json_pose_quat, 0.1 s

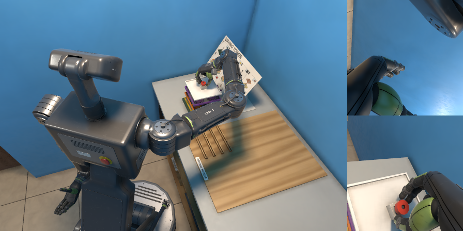R 583 -265 1000, -1 0 -100, 29 96 -1, 30, tips 15 24 124, 24 69 125, 6 69 125, -10 40 66, -21 39 60. L -144 284 701, -64 16 75, 77 15 62, 96, tips 15 12 123, 21 -106 124, 4 -106 125, -13 -107 122, -28 -104 102. Base. Camera -364 -386 1854, 61 19 -77, 29 -96 -1
{"right": {"position": [0.583, -0.265, 1.000], "rotation": [0.006, -0.148, -0.989, 0.003], "gripper": 0.030, "thumb": [0.015, 0.024, 0.124], "index": [0.024, 0.069, 0.125], "middle": [0.006, 0.069, 0.125], "ring": [-0.010, 0.040, 0.066], "little": [-0.021, 0.039, 0.060]}, "left": {"position": [-0.144, 0.284, 0.701], "rotation": [0.692, 0.168, -0.310, -0.630], "gripper": 0.096, "thumb": [0.015, 0.012, 0.123], "index": [0.021, -0.106, 0.124], "middle": [0.004, -0.106, 0.125], "ring": [-0.013, -0.107, 0.122], "little": [-0.028, -0.104, 0.102]}, "base": [0.000, 0.000, 0.000]}

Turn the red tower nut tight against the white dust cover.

{"right": {"position": [0.583, -0.264, 0.999], "rotation": [0.003, 0.031, -1.000, 0.001], "thumb": [0.015, 0.023, 0.124], "ring": [-0.010, 0.040, 0.065], "little": [-0.022, 0.039, 0.059]}}
